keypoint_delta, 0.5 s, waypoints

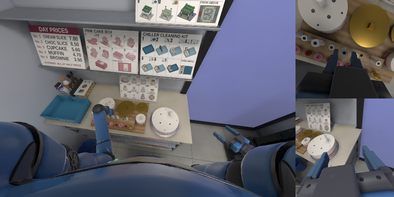R 483 649 198, -36 41 84, 92 0 40, 94. L -333 796 400, -1 94 34, 100 0 2, 36. Base. Camera 940, 0 82 58, 100 0 0

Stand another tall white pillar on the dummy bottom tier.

R500500500 L501541501 B500500500
